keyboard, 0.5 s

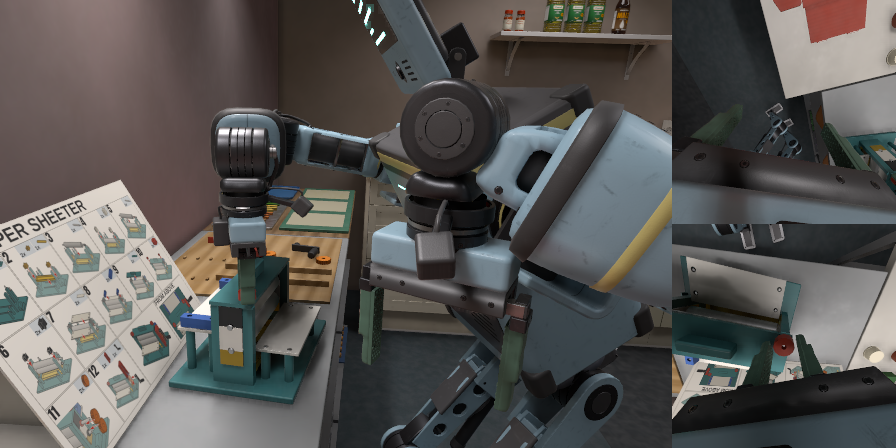R -126 296 658, 0 100 0, 27 0 -96, 33. L 93 232 362, 0 100 0, -85 1 52, 110. Base. Camera 471, 1 27 96, 100 -3 0

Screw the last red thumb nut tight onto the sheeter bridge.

R> q24
